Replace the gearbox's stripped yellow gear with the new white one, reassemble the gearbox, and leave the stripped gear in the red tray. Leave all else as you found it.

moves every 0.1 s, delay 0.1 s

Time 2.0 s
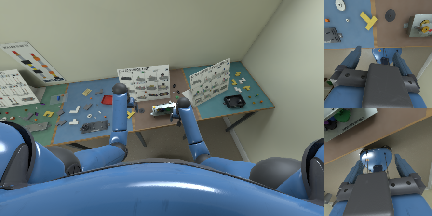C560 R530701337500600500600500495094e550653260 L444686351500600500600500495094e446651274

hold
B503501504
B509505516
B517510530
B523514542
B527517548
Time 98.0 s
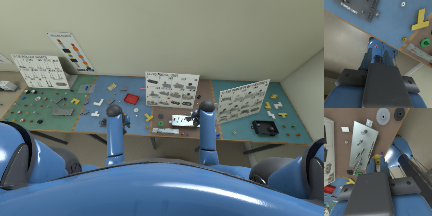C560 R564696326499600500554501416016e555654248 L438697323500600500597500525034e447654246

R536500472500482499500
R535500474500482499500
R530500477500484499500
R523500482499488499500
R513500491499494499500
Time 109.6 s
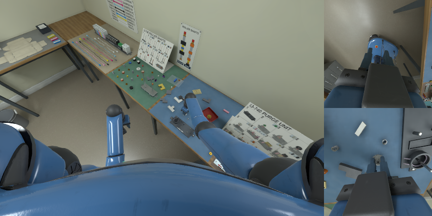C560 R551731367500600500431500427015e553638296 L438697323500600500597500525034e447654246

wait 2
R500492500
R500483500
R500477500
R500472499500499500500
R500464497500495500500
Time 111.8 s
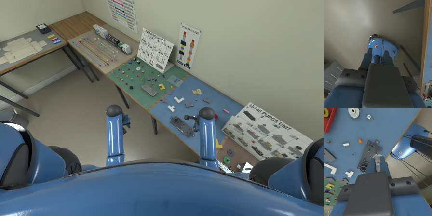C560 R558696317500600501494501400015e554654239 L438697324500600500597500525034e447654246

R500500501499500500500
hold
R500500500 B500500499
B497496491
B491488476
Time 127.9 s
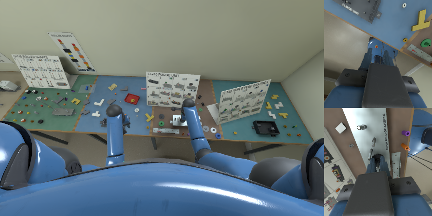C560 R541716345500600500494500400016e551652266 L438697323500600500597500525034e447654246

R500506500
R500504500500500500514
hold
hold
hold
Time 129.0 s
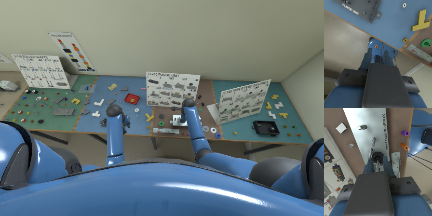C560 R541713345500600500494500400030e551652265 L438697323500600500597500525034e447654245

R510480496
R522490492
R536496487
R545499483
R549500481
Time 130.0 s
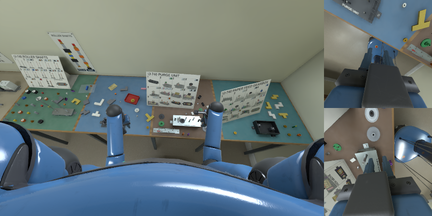C560 R581704329499600500494500400027e558654253 L438697323500600500597500525034e447654246

R550503482
R549507482
R545517484
R538525486
R525528491
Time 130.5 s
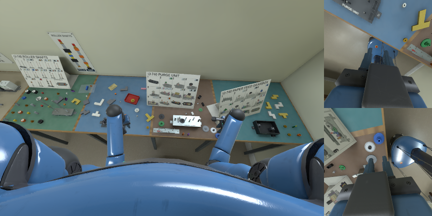C560 R606710320499600500494500400027e562653254 L438697323500600500597500525034e447654246

R512526496
R504516499
hold
R500500500
hold
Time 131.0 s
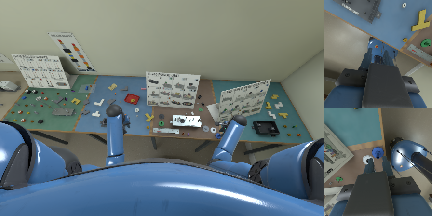C560 R611718318500600500494500400027e563653255 L438697323500600500597500525034e447654245

R500501500
R500508500
R500515500
R500516500
R500514500
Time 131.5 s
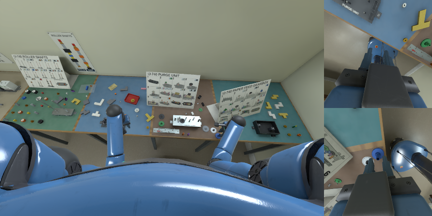C560 R612723318500600500494500400027e563653255 L438697323500600500597500525034e447654246

R499513500
R499511500
R500506500
hold
hold
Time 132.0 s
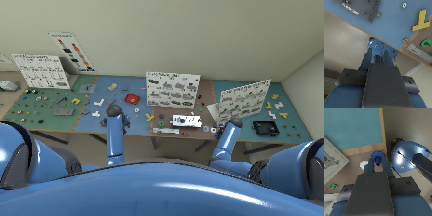C560 R611728318500600500494500400027e564653256 L438697323500600500597500525034e447654246

R500500500500500500473
hold
hold
hold
hold
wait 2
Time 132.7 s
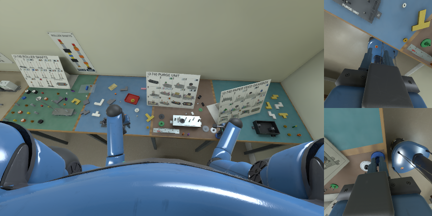C560 R611729318500600500494500400011e564653256 L438697323500600500597500525034e447654246

hold
R500492500
R500484500
R500477499
R499471500
R493462503
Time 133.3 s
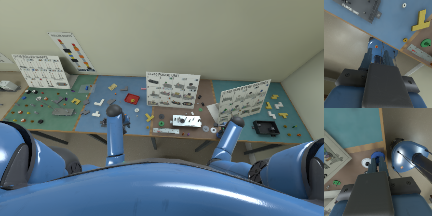C560 R611721318500600500494500400011e563653254 L438697323500600500597500525034e447654246

R484455508
R472461514
R461471519
R454482522
R451490523
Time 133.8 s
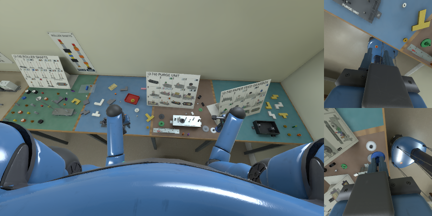C560 R597701325500600500494500400011e560653255 L438697323500600500597500525034e447654246

R449495524
R449498524
R450500524
R450501524
R449501525
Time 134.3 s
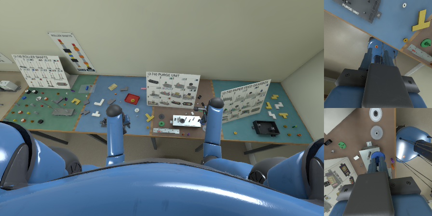C560 R570699338500600499494499400011e556653261 L438697323500600500597500525034e447654246

R450501524
R460503519
R471505514
R485506507
R496506502
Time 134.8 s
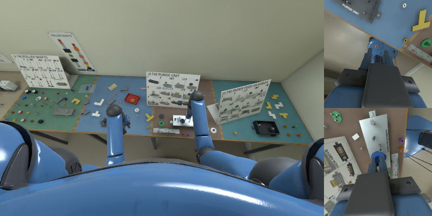C560 R548701348500600500494500400011e553651269 L438697323500600500597500525034e447654245

R500504500
hold
hold
hold
R500501500
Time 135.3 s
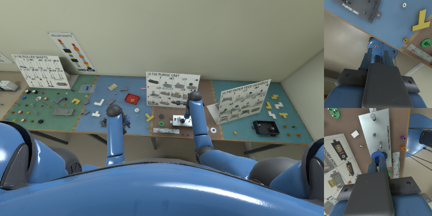C560 R548702348500600500494500400011e553651269 L438697323500600500597500525034e447654246

R500503500
R500505500
R500505500
R500505500
R500505500
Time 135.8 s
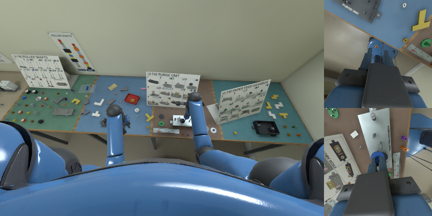C560 R548704348500600500494500400011e553651269 L438697323500600500597500525034e447654246

R500505499
R500505499
R500506500
R500506500
R500505500
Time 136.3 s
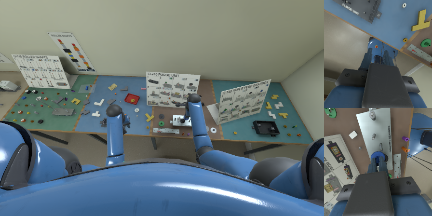C560 R548708348500600500494500400011e553651269 L438697323500600500597500525034e447654246

R500505500
R500505500
R500505500
R500505500
R500505500
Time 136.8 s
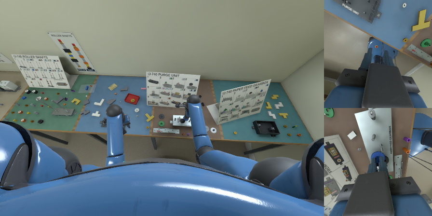C560 R548711348500600500494500400011e553651269 L438697323500600500597500525034e447654246

R500505500
R500505500
R500505500500500500513
R500503500
R500501500
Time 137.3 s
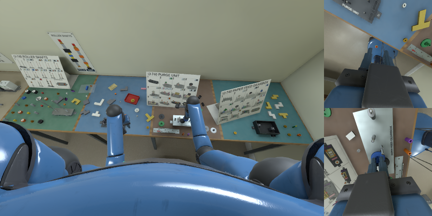C560 R548714348500600500494500400011e553651269 L438697323500600500597500525034e447654246

hold
hold
hold
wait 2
R500492500
R500485500
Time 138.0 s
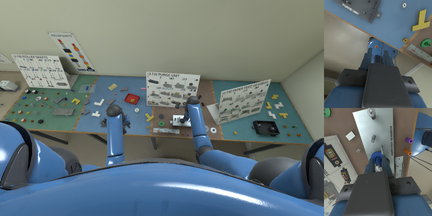C560 R548714348500600500494500400024e553651269 L438697323500600500597500525034e447654246

R500482499
R498481499500500500503
R489485499
R478491498
R464496497
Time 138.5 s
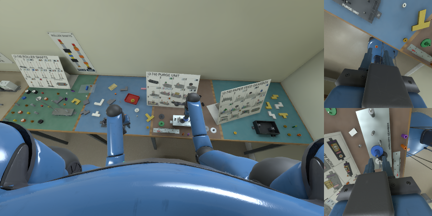C560 R543704348500600500494500400027e551651269 L438697323500600500597500525034e447654246

R453499496
R449500495
R449501495
R449504495
R451510495
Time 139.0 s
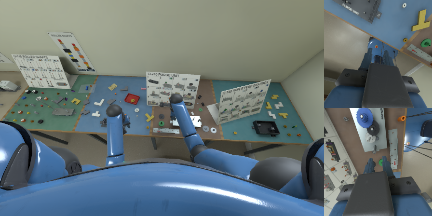C560 R516705346500600500494500400027e544649271 L438697323500600500597500525034e447654246

R457520496
R465528497
R478530498
R490527499
R498515500
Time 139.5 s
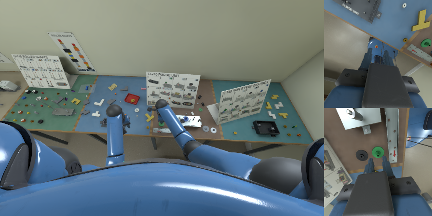C560 R499719344500600500494500400027e537647275 L438697323500600500597500525034e447654245

R501504500
hold
R500500499
R500501499
R500510500
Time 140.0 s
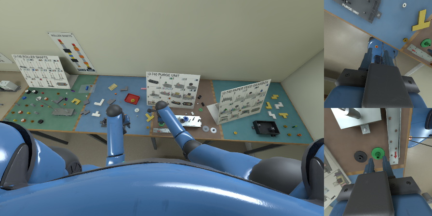C560 R499720344500600500494500400027e537647275 L438697323500600500597500525034e447654246

R500519499
R500520499
R500517500
R500510500
hold
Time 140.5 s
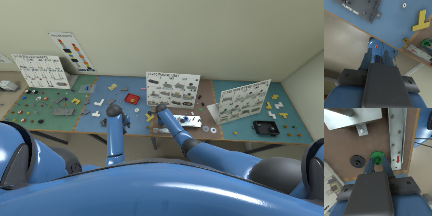C560 R499730344500600500494500400027e536646277 L438697323500600500597500525034e447654245

hold
R500499500500500500473
hold
hold
hold
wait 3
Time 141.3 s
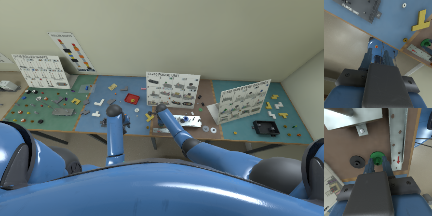C560 R499729344500600500494500400017e536646277 L438697323500600500597500525034e447654245

hold
hold
hold
R500492500
R500484500
R500477500
